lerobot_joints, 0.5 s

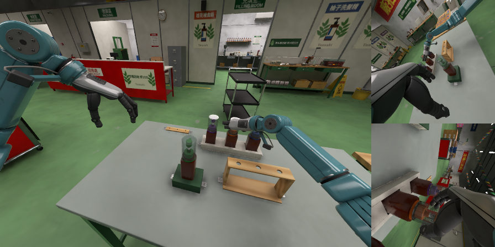R joints 78 17 -51 59 70 -42 -85, 765 -81 961, 82 0 -57, 0 100 0, 57, tips 15 11 124, 24 81 125, 6 83 125. L joints 80 63 -24 107 104 -101 -10, 441 310 1123, 0 0 -100, -58 82 0, 78, tips 15 0 125, 24 -93 126, 7 -94 126. Torso joints 239. Base. Head 15 32. Camera 183 23 1314, 82 22 -53, 26 -97 0
{"right_j1.pos": 77.6, "right_j2.pos": 16.6, "right_j3.pos": -50.9, "right_j4.pos": 59.1, "right_j5.pos": 70.2, "right_j6.pos": -42.2, "right_j7.pos": -85.1, "right_grip.pos": 59, "right_thumb_x.pos": 15.1, "right_thumb_y.pos": 10.5, "right_thumb_z.pos": 124.3, "right_index_x.pos": 23.6, "right_index_y.pos": 81.4, "right_index_z.pos": 125.1, "right_middle_x.pos": 6.0, "right_middle_y.pos": 82.8, "right_middle_z.pos": 125.4, "left_j1.pos": 80.5, "left_j2.pos": 63.2, "left_j3.pos": -24.5, "left_j4.pos": 107.0, "left_j5.pos": 103.9, "left_j6.pos": -101.2, "left_j7.pos": -9.7, "left_grip.pos": 82, "left_thumb_x.pos": 15.4, "left_thumb_y.pos": 0.0, "left_thumb_z.pos": 124.6, "left_index_x.pos": 23.7, "left_index_y.pos": -93.2, "left_index_z.pos": 125.6, "left_middle_x.pos": 6.8, "left_middle_y.pos": -93.8, "left_middle_z.pos": 125.8, "t1.pos": 238.7, "forward.pos": 0.0, "left.pos": 0.0, "turn_left.pos": 0.0, "pan.pos": 15.1, "tilt.pos": 32.0}

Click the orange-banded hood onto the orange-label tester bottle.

{"right_j1.pos": 77.6, "right_j2.pos": 16.6, "right_j3.pos": -50.9, "right_j4.pos": 59.1, "right_j5.pos": 70.2, "right_j6.pos": -42.2, "right_j7.pos": -85.1, "right_grip.pos": 35, "right_thumb_x.pos": 15.1, "right_thumb_y.pos": 13.6, "right_thumb_z.pos": 124.4, "right_index_x.pos": 23.7, "right_index_y.pos": 77.1, "right_index_z.pos": 125.2, "right_middle_x.pos": 6.0, "right_middle_y.pos": 74.5, "right_middle_z.pos": 125.4, "left_j1.pos": 80.5, "left_j2.pos": 63.1, "left_j3.pos": -24.5, "left_j4.pos": 107.0, "left_j5.pos": 103.9, "left_j6.pos": -101.2, "left_j7.pos": -9.7, "left_grip.pos": 82, "left_thumb_x.pos": 15.5, "left_thumb_y.pos": 0.0, "left_thumb_z.pos": 124.5, "left_index_x.pos": 23.6, "left_index_y.pos": -93.4, "left_index_z.pos": 125.6, "left_middle_x.pos": 6.8, "left_middle_y.pos": -94.2, "left_middle_z.pos": 125.8, "t1.pos": 238.7, "forward.pos": -0.2, "left.pos": 0.0, "turn_left.pos": 0.0, "pan.pos": 15.1, "tilt.pos": 32.2}
